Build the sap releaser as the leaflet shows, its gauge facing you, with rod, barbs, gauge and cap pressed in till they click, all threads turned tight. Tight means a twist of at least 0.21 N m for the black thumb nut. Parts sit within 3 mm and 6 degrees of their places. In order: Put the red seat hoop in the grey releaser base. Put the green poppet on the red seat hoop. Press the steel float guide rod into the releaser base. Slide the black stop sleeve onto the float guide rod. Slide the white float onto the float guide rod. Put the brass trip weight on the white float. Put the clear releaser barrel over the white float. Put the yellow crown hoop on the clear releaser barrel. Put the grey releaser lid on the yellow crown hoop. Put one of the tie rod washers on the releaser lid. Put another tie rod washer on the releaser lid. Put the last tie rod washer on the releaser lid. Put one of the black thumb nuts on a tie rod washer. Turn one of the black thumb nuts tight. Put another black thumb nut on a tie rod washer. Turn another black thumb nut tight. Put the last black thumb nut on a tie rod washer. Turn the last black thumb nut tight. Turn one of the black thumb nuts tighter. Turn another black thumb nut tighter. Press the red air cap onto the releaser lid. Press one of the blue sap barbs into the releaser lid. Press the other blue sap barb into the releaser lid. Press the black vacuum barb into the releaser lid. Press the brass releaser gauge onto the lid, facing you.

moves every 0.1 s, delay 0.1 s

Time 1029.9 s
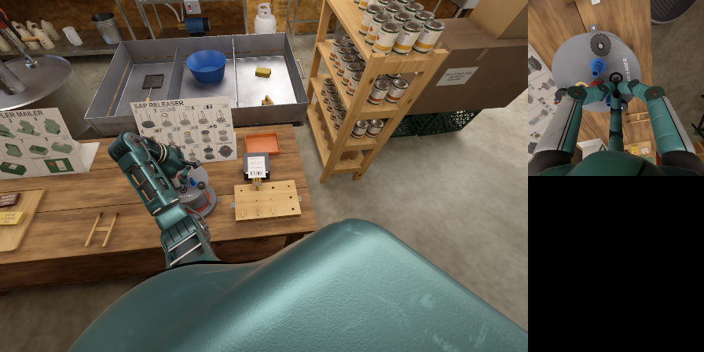C557 R428663349498600495437495423006t500490651i510506651m489506651e455625289 E454557

hold
hold
R500501499500500502500
R500503499499500503500
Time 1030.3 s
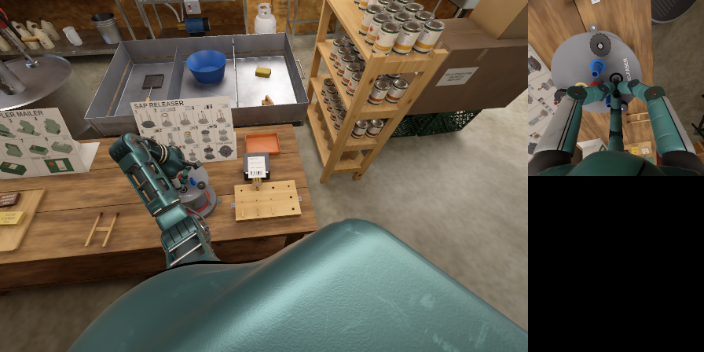C557 R428663349498600495437495423006t500490651i510506651m489506651e456626289 E454557

hold
hold
R500502500
R500504500
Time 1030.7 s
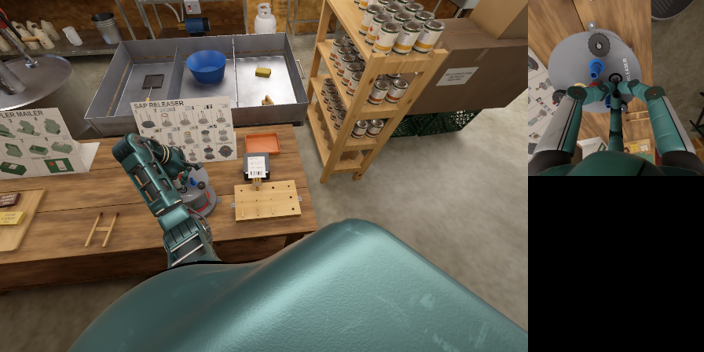C557 R428664349496600494437493423006t500490651i510506651m489506651e457626288 E454557

R500504500
R500504500i466482471m534481469
R500504500i466482471m534481469
R500504500t500526482i466482471m534481469
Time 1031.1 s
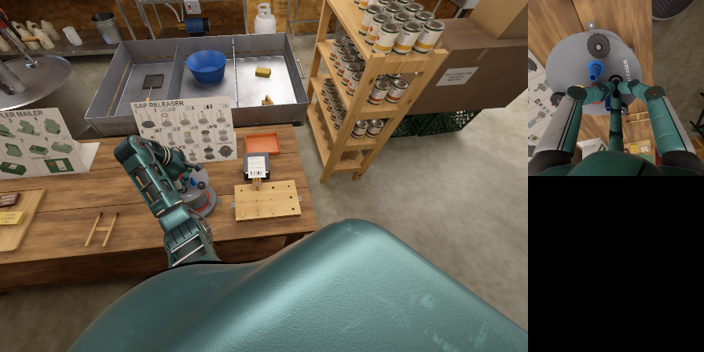C557 R428666349496600494437493423006t500490651i510506651m490506651e457627288 E454557

Ri466482471m534481469
R500501500i466482471m534481469
Ri466482471m534481469
Ri466482471m534481469
Ri466482471m534481469
R500502500i466482471m534481469
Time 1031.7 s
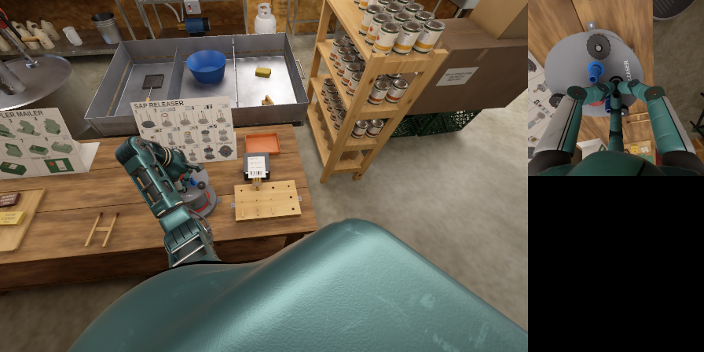C557 R428667349496600494437493423006t500490651i510506651m490506651e457627288 E454557

R500504499i466482471m534481469
R500505499i466482471m534481469
R500505500i466482471m535481469
R500506500i466482471m534481469
